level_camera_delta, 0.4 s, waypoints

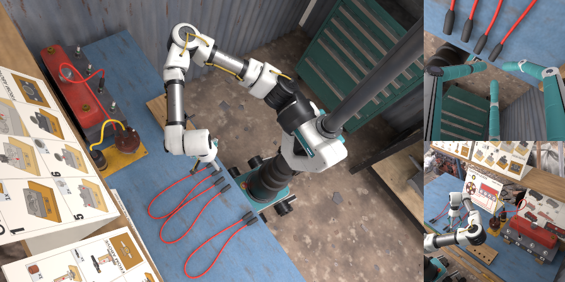R 149 1123 402, 26 95 17, -55 0 84, 30, tips 0 -22 200, 18 11 200, -18 11 199. Camera 1218, 12 91 39, 99 -13 0

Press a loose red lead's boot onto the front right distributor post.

R499534500497500491504t500498500i502500500m498501500
